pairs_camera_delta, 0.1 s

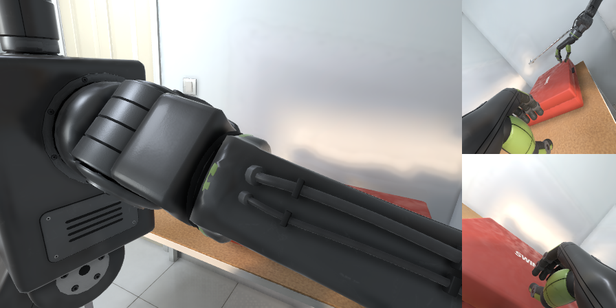R 215 144 635, 22 62 75, 40 -76 51, 12, tips 15 35 124, 21 61 125, 4 62 125, -12 62 122, -28 64 109. L -207 21 836, 43 87 24, -89 37 27, 42, tips 15 -18 124, 21 -75 125, 4 -75 125, -13 -76 122, -28 -77 110. Base. Camera 501, 4 -94 -33

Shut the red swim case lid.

R: position x=+7 y=-4 z=+14 rotation rx=-7.2 ry=-1.5 rz=+3.4 grip=-4 thumb thumb_x=+0 thumb_y=+4 thumb_z=-1 index index_x=+0 index_y=-3 index_z=-1 middle middle_x=+0 middle_y=-1 middle_z=+0 ring ring_x=+0 ring_y=-2 ring_z=+0 little little_x=+0 little_y=+0 little_z=+0 | L: position x=+0 y=+0 z=+0 grip=+1 thumb thumb_x=+0 thumb_y=+0 thumb_z=+0 index index_x=+0 index_y=+0 index_z=+0 middle middle_x=+0 middle_y=+0 middle_z=+0 ring ring_x=+0 ring_y=+0 ring_z=+0 little little_x=+0 little_y=+0 little_z=+0 | base forward=+0 left=+0 turn_left=+0.0
